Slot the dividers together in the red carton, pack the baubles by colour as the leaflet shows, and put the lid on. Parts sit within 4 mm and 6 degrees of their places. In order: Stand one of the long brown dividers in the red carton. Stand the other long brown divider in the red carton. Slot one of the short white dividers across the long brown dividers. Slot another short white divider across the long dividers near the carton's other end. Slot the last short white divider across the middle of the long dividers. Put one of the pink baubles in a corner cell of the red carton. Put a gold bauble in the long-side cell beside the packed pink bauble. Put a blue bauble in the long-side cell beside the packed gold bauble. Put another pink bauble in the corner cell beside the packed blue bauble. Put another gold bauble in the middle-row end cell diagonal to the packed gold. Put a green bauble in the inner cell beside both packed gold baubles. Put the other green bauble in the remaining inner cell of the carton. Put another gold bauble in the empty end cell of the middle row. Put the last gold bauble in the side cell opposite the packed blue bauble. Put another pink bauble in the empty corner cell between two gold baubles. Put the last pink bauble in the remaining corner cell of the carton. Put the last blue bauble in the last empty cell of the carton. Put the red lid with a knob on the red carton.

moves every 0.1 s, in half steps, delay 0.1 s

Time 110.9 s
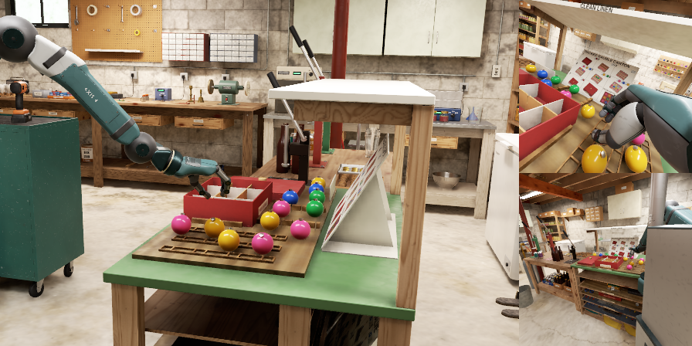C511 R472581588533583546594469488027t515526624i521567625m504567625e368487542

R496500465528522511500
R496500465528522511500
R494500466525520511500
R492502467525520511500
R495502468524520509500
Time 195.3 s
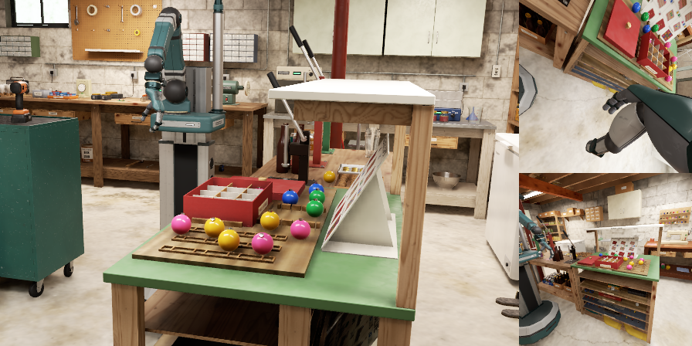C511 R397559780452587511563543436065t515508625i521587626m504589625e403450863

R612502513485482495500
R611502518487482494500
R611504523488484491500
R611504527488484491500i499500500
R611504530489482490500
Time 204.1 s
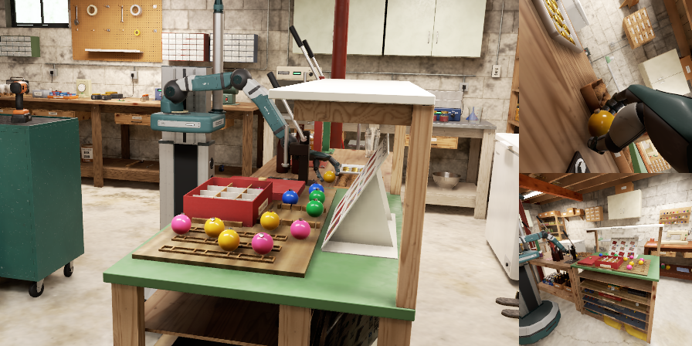C511 R581617821535585461593462501053t515513625i521583626m504579626e481515857

Rt500502500i500496500
Rt500506499i500494499m500498499
hold
Rm500496499
Rt500505500i500496500m500495499
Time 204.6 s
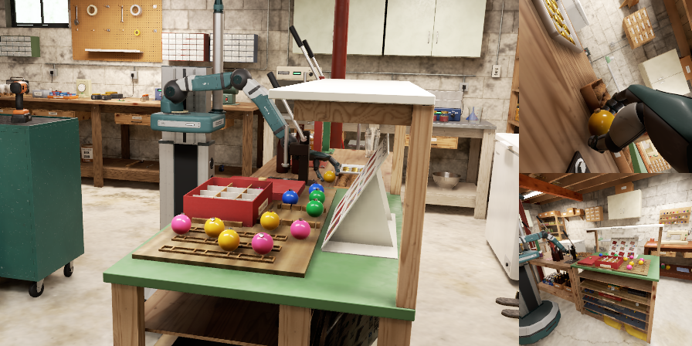C511 R582617821535585461592462501050t516515624i521581625m504580625e481515857

hold
hold
hold
R500500500500500500500
hold
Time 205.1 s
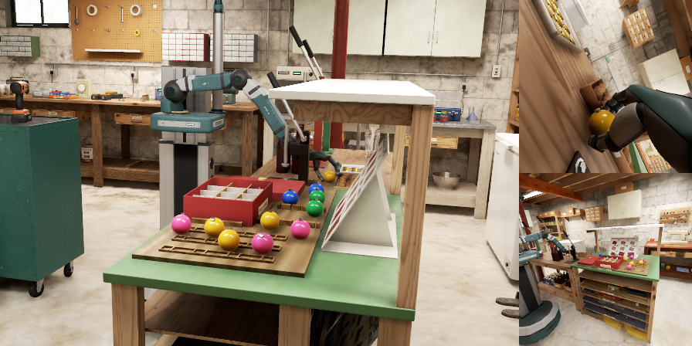C511 R581617821535585461592462501050t516515625i521581625m504580625e481515857

hold
hold
hold
hold
hold
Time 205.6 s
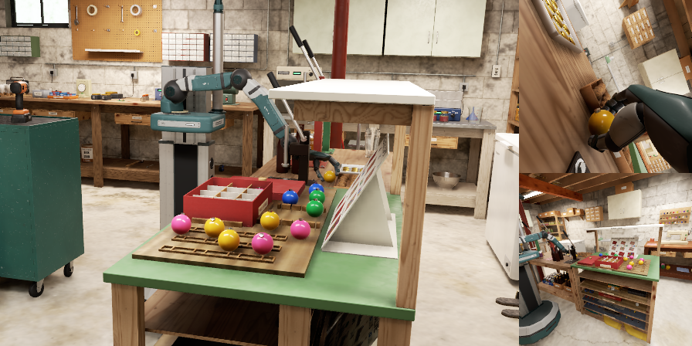C511 R582617821536585461592462501050t516515625i521581625m504580625e481515857

Rt499505499
hold
hold
hold
hold
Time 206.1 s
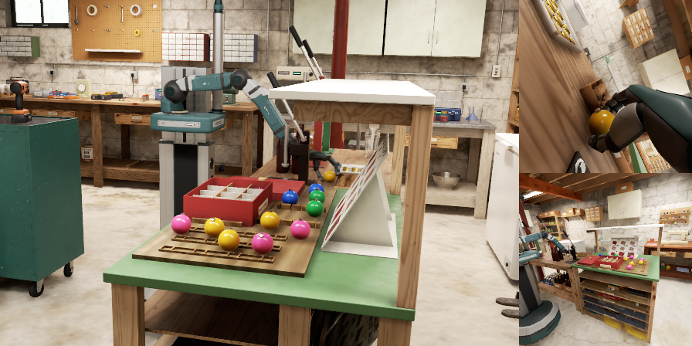C511 R582617821536585461592462501050t515515624i521581625m504580625e481515857

hold
hold
R498498501
R495492503
R491482505
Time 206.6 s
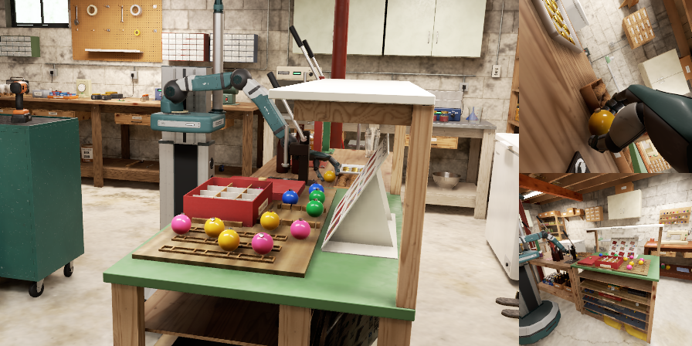C511 R581617821535585461592462501050t515515624i521581625m504580625e481514857

R491472508
R489466509
R487452510
R487440510501498502500
R490430511
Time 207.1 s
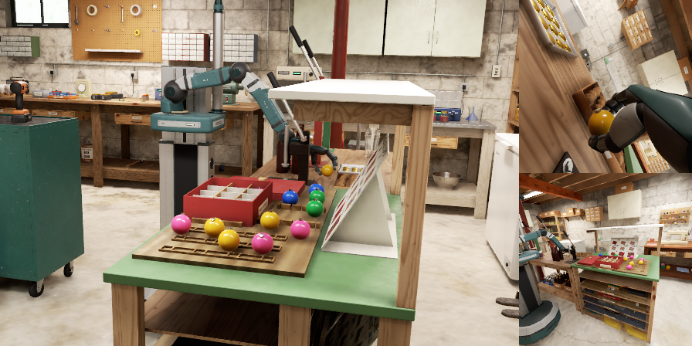C511 R578607823536585461592462502049t515515624i521579625m504579625e478503859

R493428509
R495426508
R493426509
R489426509501500502500
R483430510
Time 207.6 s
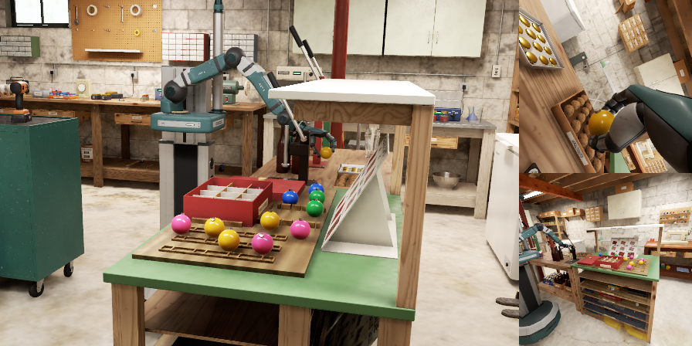C511 R576587826535585462593462502049t515515624i521579625m504579625e471487862

R472436512502500503500
R460442515
R449452516502502503500
R441464519504502502500
R436476517504502502500
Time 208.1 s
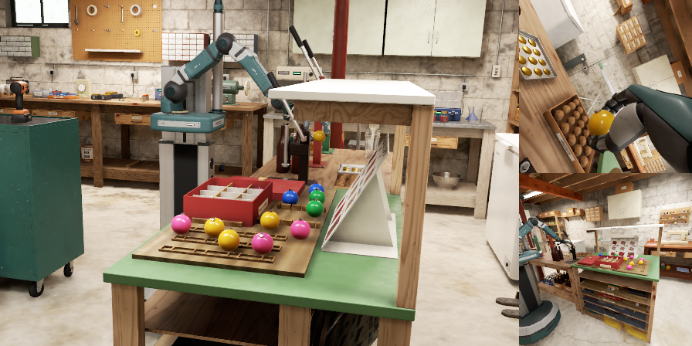C511 R566571830534587463593464501049t515515624i521579625m504579625e460472866

R430484516505502504500
R429488517505504504500
R429492517504504502500
R429494514504504502500
R428496512505504504500
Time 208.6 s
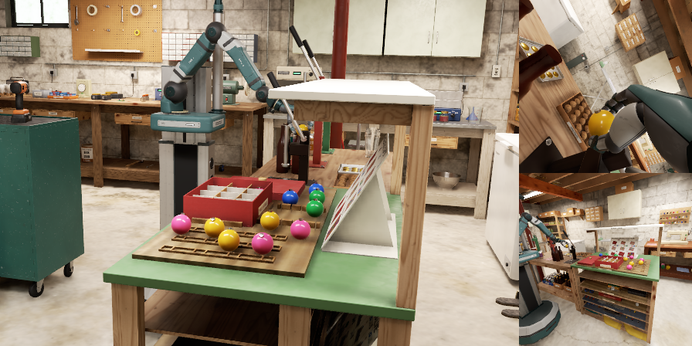C511 R547568835531589465594466497049t515515624i521579625m504579625e448462870

R427500511506506503500
R428502508507508500500
R427506506507508500500
R428510503507510500500
R429512502507510500500
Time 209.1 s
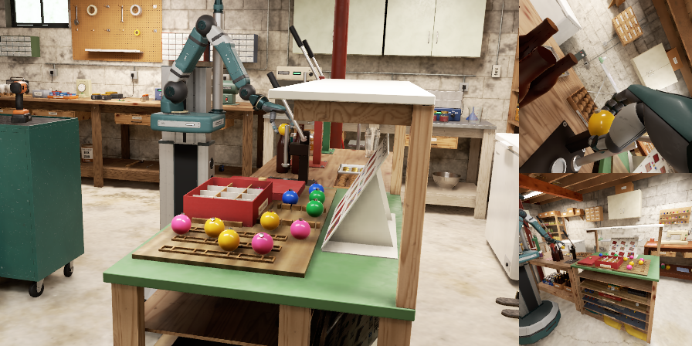C511 R527568838528591469594467489049t515515624i521579625m504579625e438455872

R433514500507510500500
R448512498507510500500
R463508496504508500500
R480504498
hold
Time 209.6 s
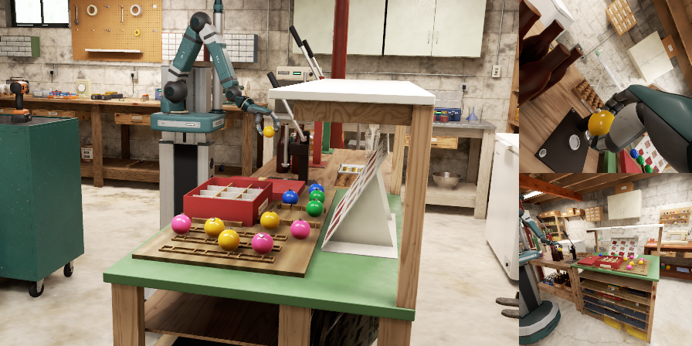C511 R513571838527592472592467479049t515515624i521579625m504579625e433453872

hold
R499500498
hold
hold
hold
B502500501
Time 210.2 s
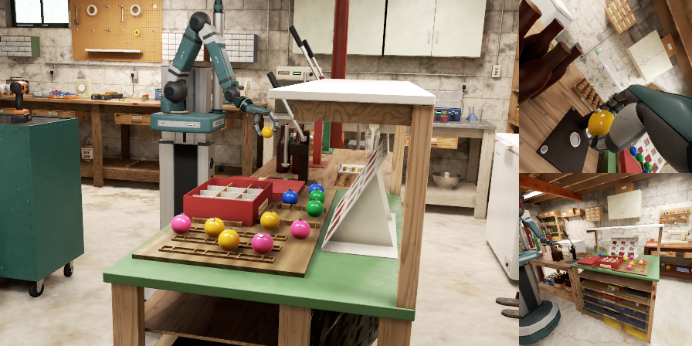C511 R512571838526592472592467479049t515515624i521579625m504579625e433453872

B508500501
B516500500
B525500500
B534500500
B541500500
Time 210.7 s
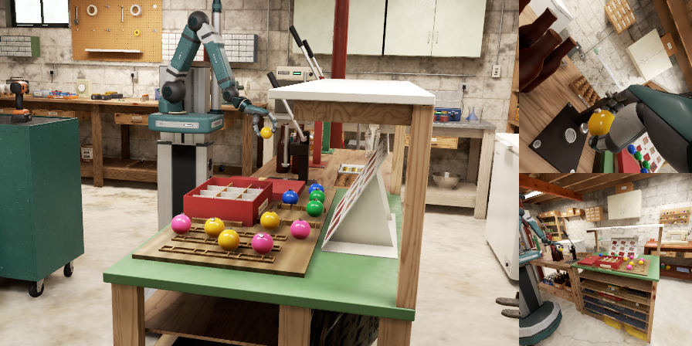C511 R510571828526592472592467480049t515515624i521579625m504579625e431453862

B548500500
B554500500
B559500500
B563500500
B567500500
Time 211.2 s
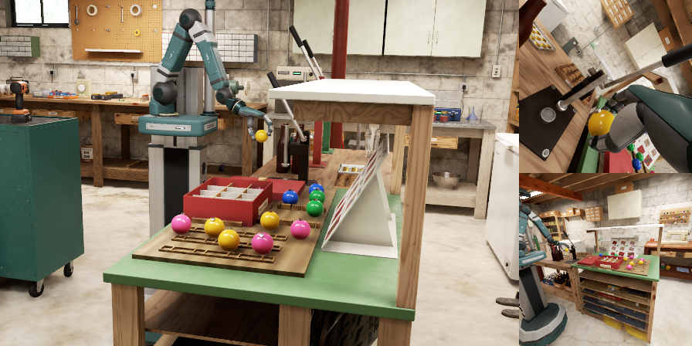C511 R504571798526592472592467480049t515515624i521579625m504579625e425453832

B569500501
B570500501
B569500500
B568500500
B565500500
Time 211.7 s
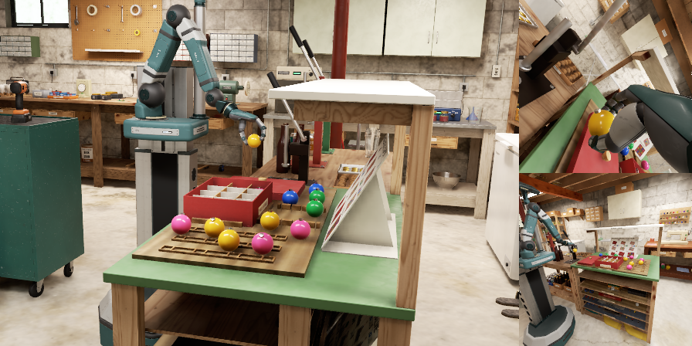C511 R496571761526592472592468480049t515515624i521579625m504579625e417453795

B561500501
B557500501
B552500500
B545500500
B537500500
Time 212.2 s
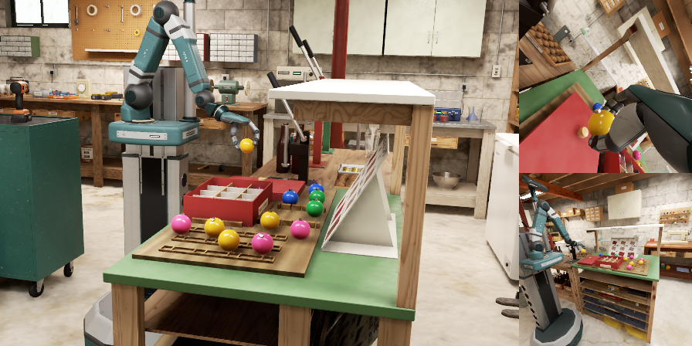C511 R490571731526592472592468480049t515515624i521579625m504579625e411453765

B530500500
B522500500
B513500500
hold
hold
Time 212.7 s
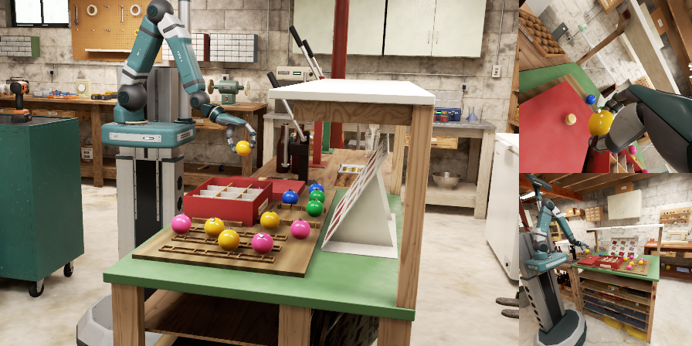C511 R488571721526592472592468480049t515515624i521579625m504579625e409453755

hold
hold
hold
hold
hold
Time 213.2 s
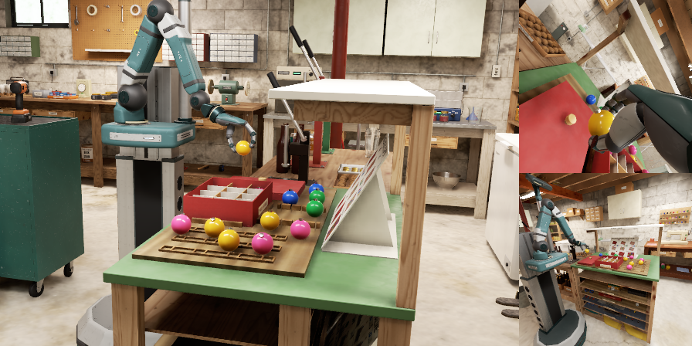C511 R488571721526592472592467480049t515515624i521579625m504579625e409453756

R504500500502502496500
R510500501508506493500
R515502502513508490500
R520502502515510486500
R523502503516512484500
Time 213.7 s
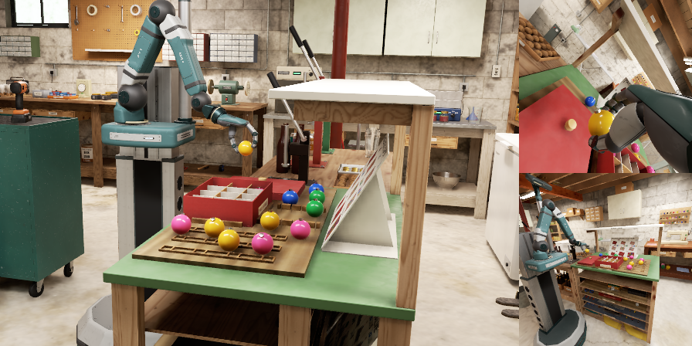C511 R491571722532592478588463472049t515515624i521579625m504579625e411455755

R525502504519512482500
R527502503519512482500
R525504504519512482500
R525504504521512481500
R525504504521512481500
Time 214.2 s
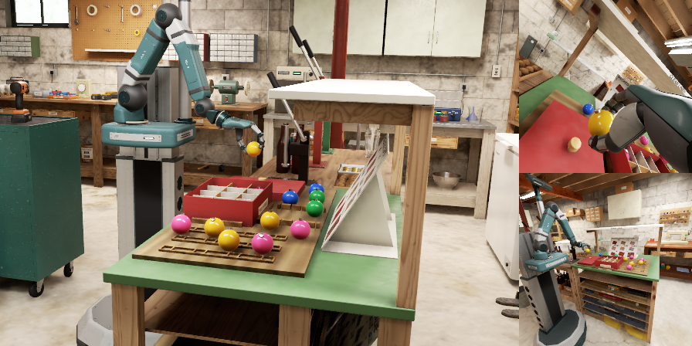C511 R499572723545589491577456454049t515515624i521579625m504579625e418458752

R525504504519510482500
R525502504519510482500
R525502504522510482500
R525504504522510482500
R525506504521508481500
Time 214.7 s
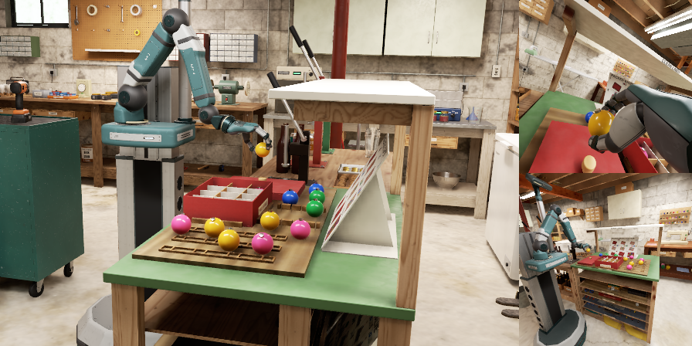C511 R507573725559580503564455438049t515515624i521579625m504579625e425463750

R527504503521508481500
R527504503522508482500
R525504504522506482500
R524506505522506482500
R525508504522506482500
